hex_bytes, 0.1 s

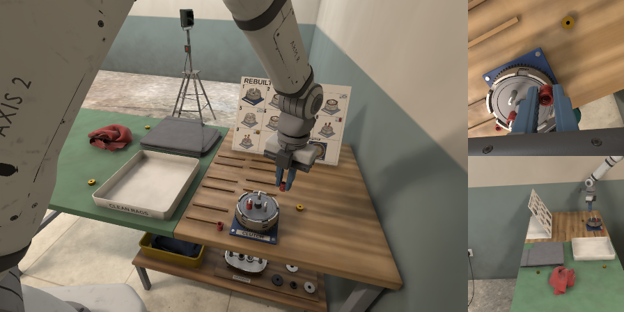R 139 376 430, 1 100 0, 83 -1 -56, 15. Base. Camera 1333, 2 57 82, 100 -3 0

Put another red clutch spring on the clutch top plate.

7AD74380E7FD8007C3FF8800800800
